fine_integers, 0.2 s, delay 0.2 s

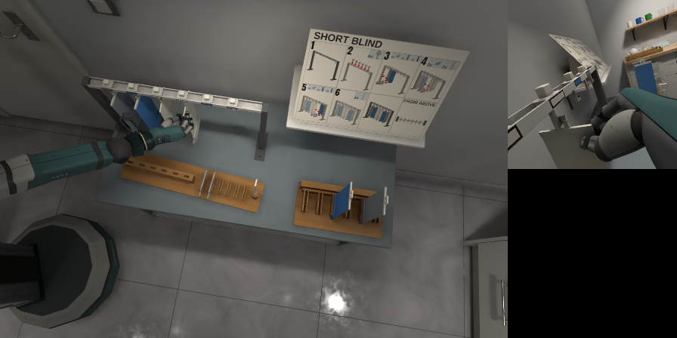R 904 218 279, 57 69 -45, 80 -58 12, 0, tips 15 42 123, 21 51 125, 3 51 124. Base. Camera 960 -295 1316, 9 25 -96, 95 -30 1
90359,21809,27934,-20871,-11612,-13724,0,1488,4198,12310,2120,5103,12470,340,5109,12441,0,0,0

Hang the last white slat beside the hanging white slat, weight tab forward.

90280,21845,27768,-20873,-11611,-13722,0,2023,8008,10004,1815,2441,10840,579,3434,11366,1,0,0
